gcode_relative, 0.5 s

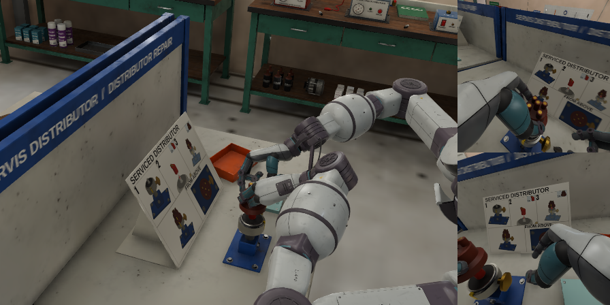R 708 -180 122, 11 65 -76, 99 -16 0, 19, tips 21 31 153, 23 85 155, 9 54 93. L 675 -36 202, 47 -47 -74, -70 -71 1, 33, tips 24 -20 153, 24 -90 155, 9 -56 79. Camera 505 1035 1005, 19 -83 -53, -96 -27 8

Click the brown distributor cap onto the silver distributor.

T1 G91 G1 X12.7 Y-26.3 Z-61.6 A0.6 B-0.2 C16.9 S19.0
T2 G91 G1 X0.4 Y-6.1 Z-30.9 A0.3 B0.1 C-0.7 S18.2
